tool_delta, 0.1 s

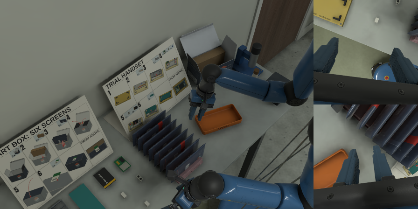R 163 1222 884, -20 96 -19, -98 -21 -3, 28. L 58 1160 490, -45 88 16, 56 14 82, 94. Base. Camera 1390, 0 79 61, 100 0 0

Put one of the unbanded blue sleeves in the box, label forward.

R551516514489512529499 L500500500 B500500500
